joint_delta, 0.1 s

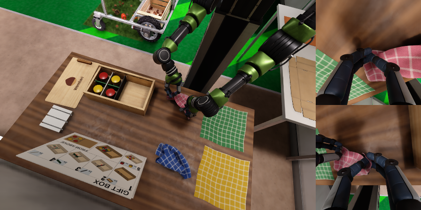R joints 21 -21 93 56 -81 57, 354 -187 87, 28 19 -94, -9 -97 -22, 0, tips 0 -5 146, 12 4 147, -12 7 147. L joints -33 17 48 36 -78 63, 407 -62 32, 4 4 -100, -74 -67 -5, 0, tips 0 4 144, 12 -1 147, -12 -1 146. Torso joints 843. Base. Camera 777 -179 813, -41 -8 -91, -34 94 7

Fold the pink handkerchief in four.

Rt500517491i500485493m500487494 L501485547496474519501t500494497i500505497m500504497 B500500500
